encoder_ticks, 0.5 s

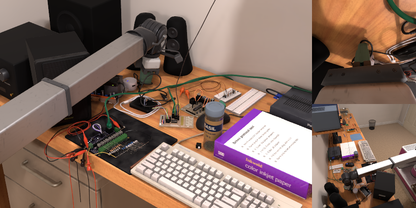R joints 85 92 339 329 8 -95 -139, 77 -1192 776, 13 6 -99, -82 57 -7, 0. Camera -924 -2 1661, 53 -66 -53, -78 -63 1
3011,3094,339,329,2138,971,463,0

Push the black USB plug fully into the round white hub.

3011,3096,334,324,2128,1008,464,22
